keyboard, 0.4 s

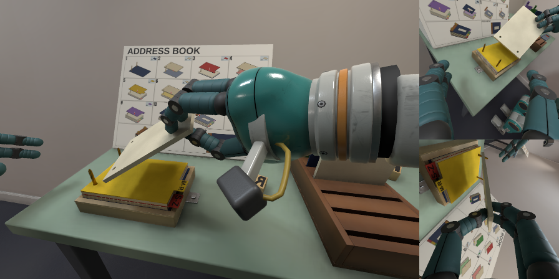R -34 80 197, -75 29 59, -46 -87 -16, 0, tips 0 -8 143, 12 8 146, -12 8 146. L -284 126 198, 79 44 44, 57 -26 -77, 126, tips 0 75 145, 12 -74 147, -12 -74 147. Base. Head 6 27. Camera 232, 0 45 89, 100 0 0

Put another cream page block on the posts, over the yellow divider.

R> a27 f8 w2 k1 e4 j13 thumb 0 -1 1
